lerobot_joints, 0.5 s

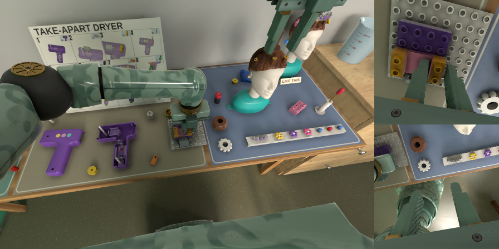R joints 133 52 -103 110 154 -119 97, 438 -243 351, 0 0 -100, 2 -100 0, 39. L joints 90 -2 -106 77 109 -87 107, 454 -63 45, -1 1 -100, 1 -100 -1, 23. Torso joints 284. Base. Head -9 57. Camera 157 -11 545, 53 -8 -84, -15 -99 0
{"right_j1.pos": 133.3, "right_j2.pos": 51.7, "right_j3.pos": -102.8, "right_j4.pos": 110.4, "right_j5.pos": 154.4, "right_j6.pos": -118.7, "right_j7.pos": 96.6, "right_grip.pos": 35, "left_j1.pos": 89.6, "left_j2.pos": -2.1, "left_j3.pos": -105.7, "left_j4.pos": 76.6, "left_j5.pos": 109.3, "left_j6.pos": -87.1, "left_j7.pos": 107.0, "left_grip.pos": 21, "t1.pos": 284.2, "forward.pos": 0.0, "left.pos": 0.0, "turn_left.pos": 0.0, "pan.pos": -8.6, "tilt.pos": 57.3}

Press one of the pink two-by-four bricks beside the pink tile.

{"right_j1.pos": 133.3, "right_j2.pos": 51.7, "right_j3.pos": -102.8, "right_j4.pos": 110.4, "right_j5.pos": 154.3, "right_j6.pos": -118.7, "right_j7.pos": 96.7, "right_grip.pos": 35, "left_j1.pos": 92.8, "left_j2.pos": -0.9, "left_j3.pos": -104.6, "left_j4.pos": 79.6, "left_j5.pos": 112.3, "left_j6.pos": -89.2, "left_j7.pos": 108.7, "left_grip.pos": 20, "t1.pos": 284.4, "forward.pos": 0.0, "left.pos": 0.0, "turn_left.pos": 0.0, "pan.pos": -8.6, "tilt.pos": 57.3}
